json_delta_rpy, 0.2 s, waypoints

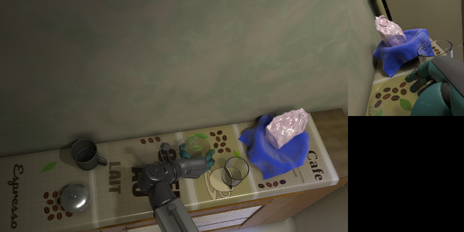R 594 -513 960, 26 -78 -57, -95 -33 1, 79, tips 15 -2 122, 21 97 121, 4 87 123, -13 86 120, -28 87 105. Camera 460 -65 1982, 23 -43 -87, -83 -56 6

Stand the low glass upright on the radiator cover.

{"arm": {"position": {"x": -11.7, "y": -8.1, "z": -15.4}, "rotation": {"roll": 0.1, "pitch": 0.0, "yaw": -4.0}, "grip": 0.69, "thumb": {"thumb_x": 0.7, "thumb_y": 31.0, "thumb_z": -3.0}, "index": {"index_x": -0.1, "index_y": -9.1, "index_z": 2.0}, "middle": {"middle_x": 0.6, "middle_y": -14.3, "middle_z": -2.0}, "ring": {"ring_x": 0.4, "ring_y": -3.7, "ring_z": 0.0}, "little": {"little_x": 0.0, "little_y": 0.3, "little_z": -0.4}}}
